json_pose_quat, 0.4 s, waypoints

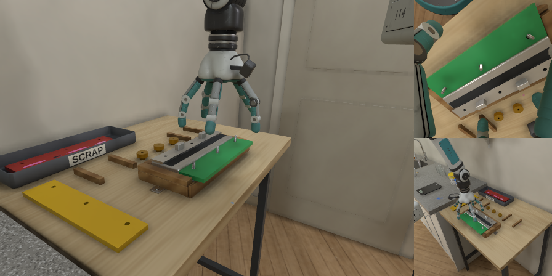R 440 -129 120, 0 1 -100, 95 -31 -1, 150, tips 0 -83 147, 112 -36 130, 49 67 147, -49 67 147, -111 -36 130. Base. Camera 367 396 258, 18 -93 -32, -98 -20 3
{"arm": {"position": [0.440, -0.129, 0.120], "rotation": [0.004, -0.811, -0.586, 0.000], "gripper": 0.150, "thumb": [0.000, -0.083, 0.147], "index": [0.112, -0.036, 0.130], "middle": [0.049, 0.067, 0.147], "ring": [-0.049, 0.067, 0.147], "little": [-0.111, -0.036, 0.130]}, "base": [0.000, 0.000, 0.000]}

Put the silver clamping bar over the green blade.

{"arm": {"position": [0.458, -0.141, 0.116], "rotation": [0.004, -0.572, -0.820, 0.002], "index": [0.113, -0.036, 0.129], "little": [-0.113, -0.037, 0.129]}}
